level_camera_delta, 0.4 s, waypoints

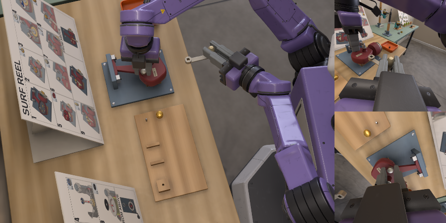R -95 1228 695, 0 100 0, -100 0 8, 21. L 84 1175 718, -69 17 70, 71 0 70, 16. Base. Camera 1321, -2 91 42, 100 3 0

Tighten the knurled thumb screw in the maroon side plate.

R508464482500464500509 L500500500500500500484 B500500500
